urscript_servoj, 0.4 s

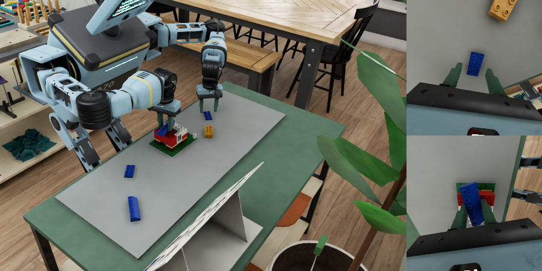R joints 125 18 -93 111 94 -87 -8, 407 -17 117, 0 0 -100, -98 -20 0, 31. L joints 116 64 -97 126 82 -83 19, 408 281 48, -1 0 -100, -70 -72 0, 54. Torso joints 366. Base. Camera 1175 -880 938, -45 66 -60, 81 59 4
servoj([2.1786, 0.3072, -1.6317, 1.9444, 1.6351, -1.5115, -0.1430]) # right
rq_move(184) # right
servoj([2.0272, 1.1160, -1.6995, 2.2024, 1.4378, -1.4407, 0.3256]) # left
rq_move(129) # left
set_torso([0.366])
set_base([0.000, 0.000, 0.0000])

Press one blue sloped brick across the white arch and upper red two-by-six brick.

servoj([2.1828, 0.2019, -1.6487, 1.9634, 1.6332, -1.4797, 0.2051]) # right
rq_move(254) # right
servoj([2.0277, 1.1170, -1.6989, 2.2030, 1.4382, -1.4405, 0.3250]) # left
set_base([0.000, 0.000, -0.0001])
